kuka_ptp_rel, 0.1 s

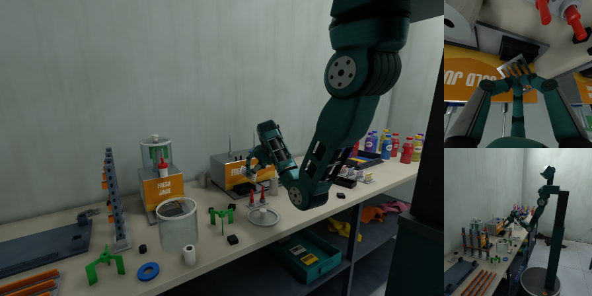R joints 5 14 121 -25 -104 -87, 534 -48 121, 58 22 -79, 6 95 31, 1, tips 0 -7 151, 10 6 153, -6 4 151. Torso joints 634. Base. Camera -185 466 452, 86 -45 -24, -47 -88 -4

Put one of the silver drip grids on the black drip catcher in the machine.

PTP_REL {A1 -1.69, A2 2.82, A3 -5.02, A4 -2.06, A5 1.69, A6 -7.46}
GRIP(0.0)
